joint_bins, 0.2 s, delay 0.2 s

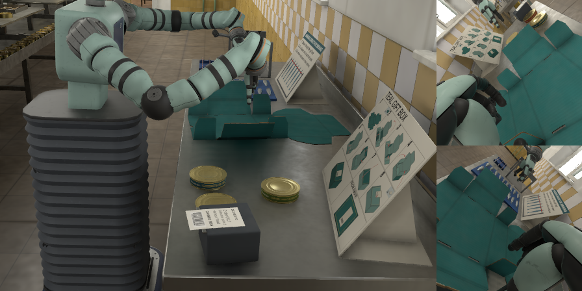R joints 49 47 -12 86 129 -112 -10, 517 -229 192, 2 14 -99, 19 97 14, 49, tips 12 -4 105, 13 79 107, 5 37 63. L joints 58 65 -44 95 129 -73 -20, 507 193 173, 4 -13 -99, -28 95 -14, 30, tips 13 -10 91, 13 -69 92, 5 -37 62. Torso joints 297. Base. Camera 380 -1629 610, 3 92 -39, 100 -2 3

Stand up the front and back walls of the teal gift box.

128 128 128 128 128 128 128 156 128 128 128 128 128 128 128 128 128 128 128 128 128 128 128 128 255 127 145 119 131 117 124 128 90 129 128 128 128 128
